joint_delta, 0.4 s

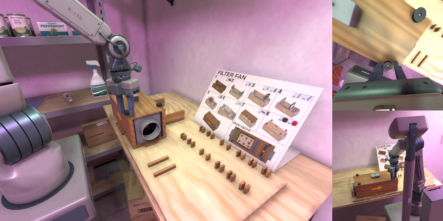R joints 58 -10 66 135 12 49 -31, 352 70 175, 0 0 -100, 52 -85 0, 35. Torso joints 592. Base. Camera 210 -458 416, 46 78 -42, 85 -53 -4

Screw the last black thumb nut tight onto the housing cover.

R498501500499498501494500 B500500500
